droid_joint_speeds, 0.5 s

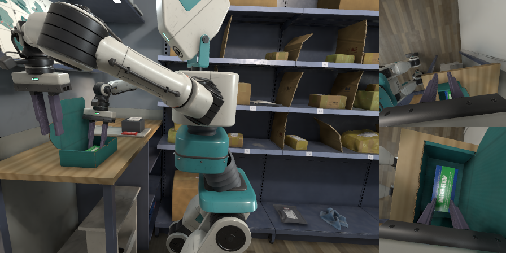R joints 102 30 -107 92 -79 68 -31, 510 -90 34, 8 17 -98, 100 1 9, 41. L joints 119 42 -105 89 116 -91 -45, 486 207 181, 0 -12 -99, 100 0 0, 30. Torso joints 310. Base. Camera 60 782 339, 3 -98 -21, -100 -4 4

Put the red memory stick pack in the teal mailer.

[0.04, 0.00, 0.03, -0.01, 0.04, 0.06, -0.01, 0.58, 0.00, 0.00, 0.00, 0.00, 0.00, 0.00, 0.00, 0.77, 0.000, 0.000, 0.000, 0.000]
